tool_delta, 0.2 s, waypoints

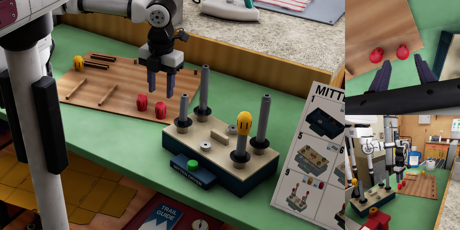R -18 674 1113, 0 100 0, 86 0 -51, 46. Base. Camera 768, 1 56 83, 100 -2 0

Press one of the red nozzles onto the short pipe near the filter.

R499500503 B500500500
